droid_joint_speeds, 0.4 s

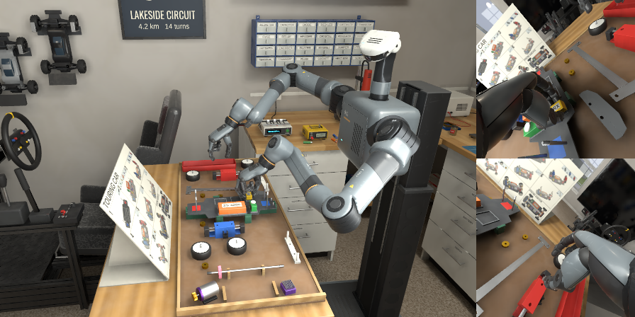R joints 85 80 -95 119 59 -45 62, 604 -191 135, 0 0 -100, 98 22 0, 29, tips 17 15 123, 26 77 124, 6 44 75, -13 41 67. L joints 44 37 -62 122 19 -94 79, 508 15 65, 1 1 -100, -100 -1 -1, 17, tips 17 -29 123, 25 -63 124, 6 -63 124, -14 -42 57. Torso joints 658. Base. Camera 670 1166 737, -10 -91 -41, -99 10 1

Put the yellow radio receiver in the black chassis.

[0.00, 0.00, 0.00, 0.01, 0.00, 0.00, 0.00, 0.69, 0.000, 0.000, 0.000, 0.000, 0.000, 0.000, 0.000, 0.000, 0.000, 0.000, 0.000, 0.000, -0.03, 0.04, 0.00, 0.05, -0.01, -0.01, -0.01, 0.98, 0.000, 0.000, 0.000, 0.000, 0.000, 0.000, 0.000, 0.000, 0.000, 0.000, 0.000, 0.000, 0.000, 0.000, 0.000, 0.000]
